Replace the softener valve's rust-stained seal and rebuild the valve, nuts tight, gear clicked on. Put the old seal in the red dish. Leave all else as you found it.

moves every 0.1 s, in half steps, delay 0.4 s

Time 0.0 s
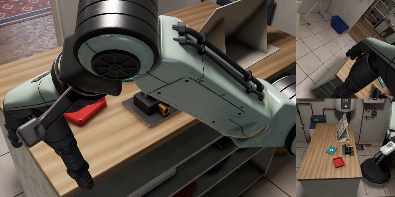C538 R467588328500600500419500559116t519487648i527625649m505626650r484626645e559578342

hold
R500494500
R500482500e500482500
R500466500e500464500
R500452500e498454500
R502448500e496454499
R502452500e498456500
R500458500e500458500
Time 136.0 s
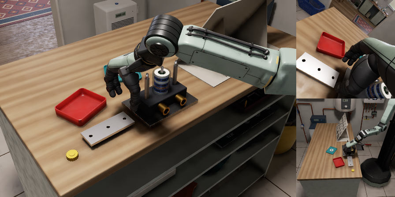C538 R489631422499600500437500578063t519515649i531597650m508597650r487548580e593583379

R561452556
R547464543
R530476528
R514488513502502498500
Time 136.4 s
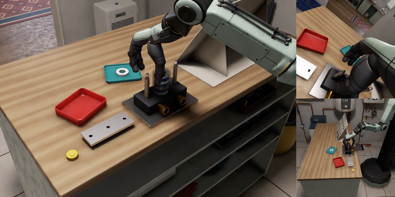C538 R505619436499600500437500578063t519515649i531597650m508597650r487548580e602585381

hold
hold
hold
R500510502
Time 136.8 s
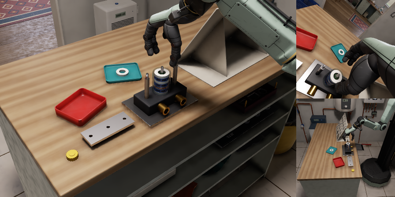C538 R514612444500600500438500578063t519515649i531597650m508597650r487548580e606586383

R500524502498498500500
R500540502
R500552502
R500554500
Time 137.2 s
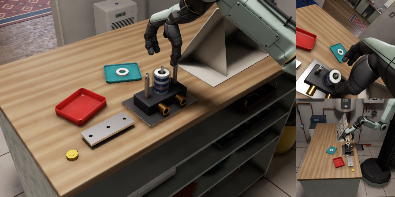C538 R514612444500600500438500578063t519515649i531597650m508597650r487548580e606586383

R500552498
R500540498
R500524500
R500512500
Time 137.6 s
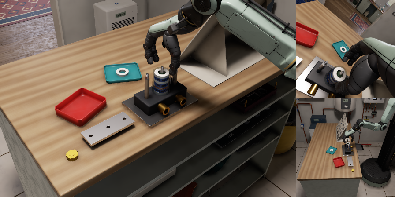C538 R514621444500600499437501578063t519515649i531597650m508597650r487548580e607586382

hold
hold
Rt500502500i500498500m500498500
Rt500505500i500495500m500494500
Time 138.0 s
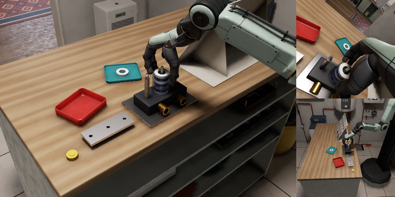C538 R514629444500600499437501578063t519515649i531597650m508597650r487548580e609587381

Rt500509500i500492500m500491500
Rt500511500i500490500m500490500
Rt500509500i500494500m500494500
Rt500501499i500498499m500498499
Rt501508498i500496499m500496498r500500498
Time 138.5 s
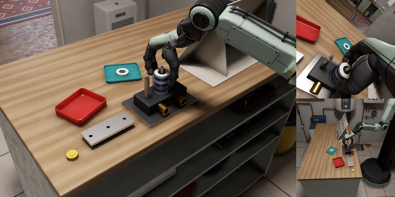C538 R514629444500600500437500578056t519518649i531593650m508593650r487548580e609587381

Rt501514497i499493498m500494497r500500496
Rt501516498m500493498
Rt501516498i499492499m500492499r500500496
Rm499492499r500500497
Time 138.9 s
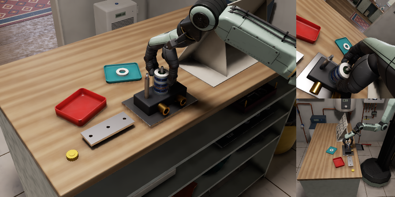C538 R514629444500600500437500578049t519521649i531589650m508589650r487548580e609587381

Rm499492498r500500497
Rr500501497
R500496500
R500482500r500501497
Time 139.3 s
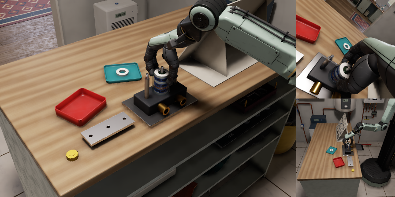C538 R514629444500600500437500578047t520522649i531588650m508588650r487548575e609587381

R500466500
R500450500r500501497
R500438500
R500434500
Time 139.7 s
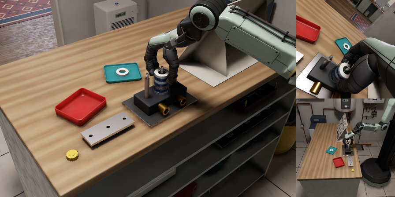C538 R514628444500600500437500578047t520522649i531588650m508588650r487549571e609587381

R500434500r500501499
R496434501
R485438505
R452462516
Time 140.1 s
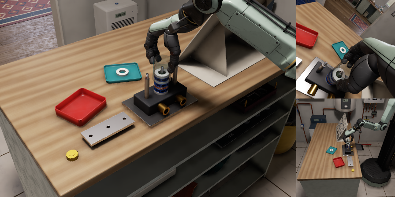C538 R514617444500600500437500578047t520522649i531588650m508588650r487550568e608586382

R420494528
R413534531
R418562528
R427576523
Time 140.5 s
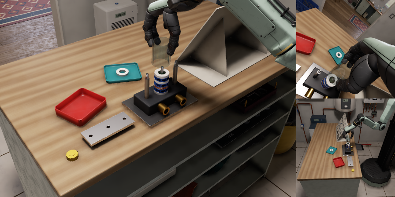C538 R511603445500600500437500578047t520522649i531588650m508588650r487551567e602585385

R433578522
R439576522
R442572520
R446570517
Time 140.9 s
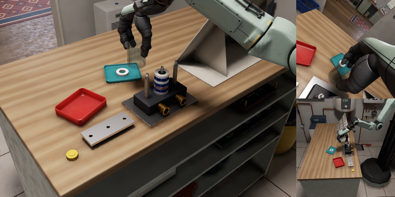C538 R493612451501600499437502578047t520522649i531588650m508588650r487551567e589579391

R455568514
R468562510
R485550503
R498534500
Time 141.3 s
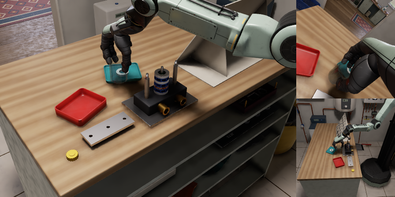C538 R481626455501600499437502578047t520522649i531588650m508588650r487551567e579574396

R502516498
Rt500510499i500495499m500496499
R500502500t500502500i500499500m500499500
Rt500499500i500501500m500501500
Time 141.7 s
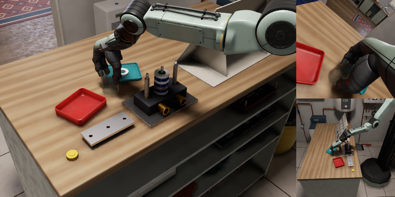C538 R473640458501600499437501578047t520522649i531588650m508588650r487551567e571568399

R500500500
Ri500501500m500501500
Rt500499500i500501500m500501500
Rt500496500i500504500m500504500
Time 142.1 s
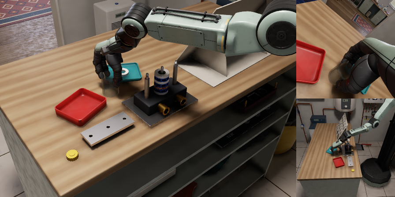C538 R473642457500600500437500578049t519521649i531588650m508588650r487551567e571568399

Rt500494500i500506500m500507500r500498505
Rt500497500m500505500r500499506
Rr500499508
Rt500501500r500499507
Rr500499506
Rr500499503
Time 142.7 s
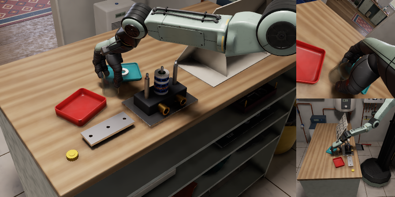C538 R473642457500600500437500578058t519517649i531593650m508593650r487551568e571568399

hold
Rr500500501
R500494500
R500482500
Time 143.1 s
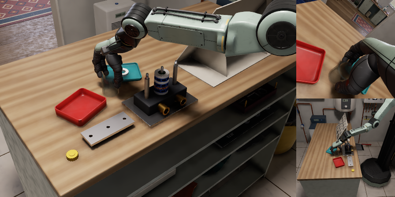C538 R473642457500600500437500578061t519516649i531596650m508596650r487549578e571568399

R500462500
R502438498
R513428496t500503500i500497500m500497500
R537438488i500498500m500498500
R556448482t501507499i500496499m500496499r500500498
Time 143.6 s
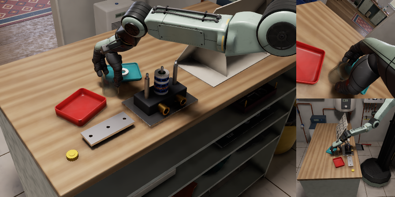C538 R473640457500600500437500578061t519516649i531596650m508596650r487549580e572568399

R569452478t500502500i500498500m500498500r500499500
R576452475i500499500m501500500
R582458472m501500500r500500501
R589464471
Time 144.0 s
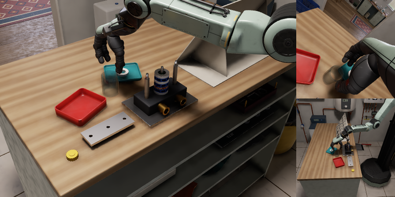C538 R475627457500600500437500578058t519518649i531594650m508594650r487549580e576572397

R589476471
R584488473
R567498478
R546502484
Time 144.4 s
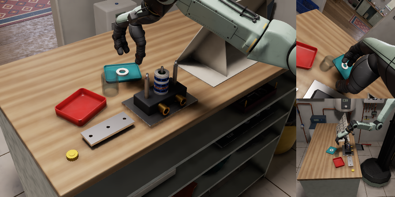C538 R493615451499600500437499578053t520520649i531592650m509593650r487548580e590580391

R524502492
R509502497
R500502500500500498500
hold
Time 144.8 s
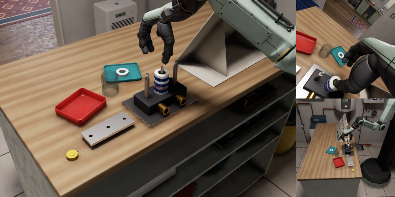C538 R510612445499600500437499578053t519520649i531592650m509592650r487548580e603585384

hold
R502508500
R502522500
R502542500
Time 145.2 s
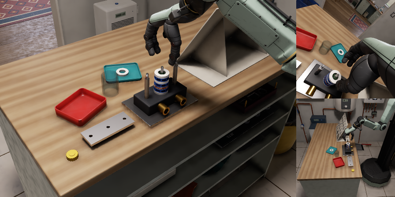C538 R514612444500600500437500578053t519520649i531592650m509592650r487548580e606586383

R500556500
R500564500
R500564500
R500552500
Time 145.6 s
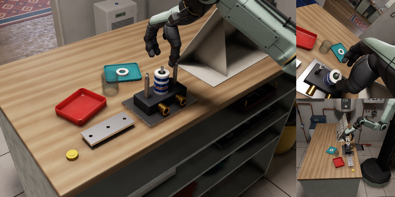C538 R514613444500600500437500578053t519520649i531592650m509592650r487548580e606586383

R500536500
R502520500
hold
hold
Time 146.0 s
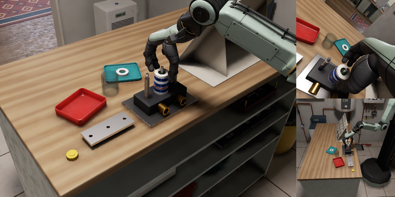C538 R514627444501600500437501578053t519520649i531592650m509592650r487548580e609587381

Rt500501500i500499500
Rt500505500i500496500m499496500
Rt500508500i500492500m499492500
Rt500510500i500490500m500490500
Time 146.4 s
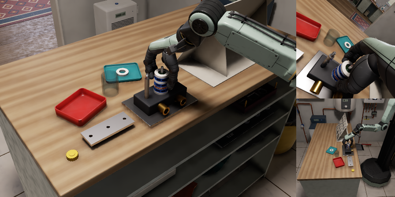C538 R514633444500600500437500578053t519520649i531592650m509592650r487548580e610587381

Rt500502500i500499500m500499500
Rt500505499i499498499m500499499r500500498
Rt501510498i499496499m500498499r500500496
Rt501511498i499494499m500496499
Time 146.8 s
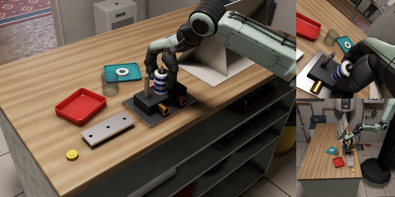C538 R514633444500600500437500578042t520526649i531586650m508586650r487548580e610587381

Rt501511498i500493499m500495499r500500496
Rt501511498m500495499r500500497
Rr500500497
Rt501509498i499495499m500497499r500501497
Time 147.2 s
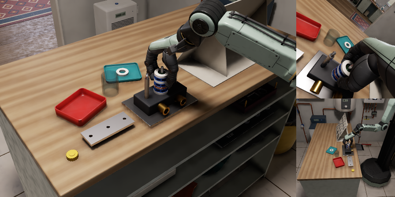C538 R514633444500600500437500578038t519528649i530585650m508584649r487548577e610587381

Rt501508498r500501497
Rr500501497
R498490500r500501497
R498474500
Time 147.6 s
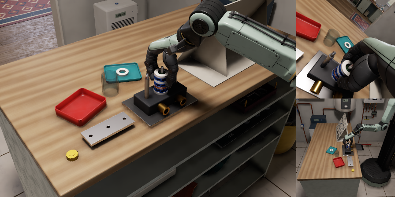C538 R514633444500600500437500578037t519528649i531584650m508583649r487548574e610587381

R500456500
R500444500t501510498r500502499
R500436500t501511498
R500436502t501512498i500494499m500496499
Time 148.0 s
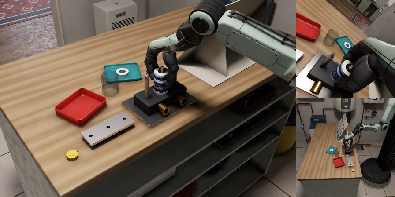C538 R514631444500600500437500578037t520528648i531584650m508583649r487550569e610587381

R497450526498502500500
R493468560498506500500
R489496583500510498500t500508499i499495499m500497499
R488524591500512498500
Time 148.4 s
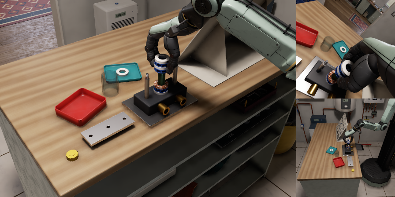C538 R514619444500600500437500578037t520528648i531584650m508583649r487552568e608587382

R490548588500514500500t501509498
R492562580502514500500t501511498i499494499m500496499
R493570574502512500500t501512498
R493572572502512502500t501511498
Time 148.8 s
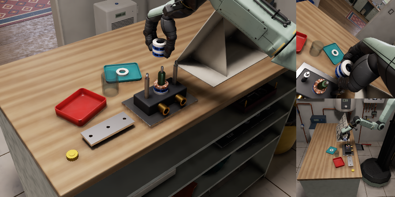C538 R512614458501600500442501581037t519528649i531584650m508584649r487552568e601584388

R493572572504512503500i499493499
R491570570504512501500m499495499
R493566562502512500500
R493564548502510502500
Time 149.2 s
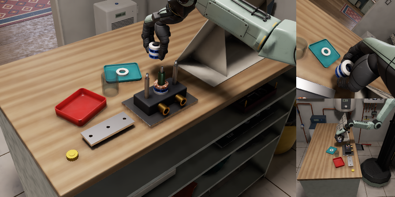C538 R510628475501600499450502586037t520529649i531585650m508584649r487552568e595580397

R498558534
R499546516
R500530502
R501516496
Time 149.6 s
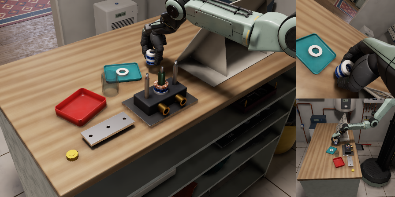C538 R508643490501600498457502590036t520529649i531584650m508584650r487552568e588575406

R500504498502502500500t500507499i500496499m500497499
Rt500501500i500499500m500499500
Rt500499500i500501500m500501500
R500502498
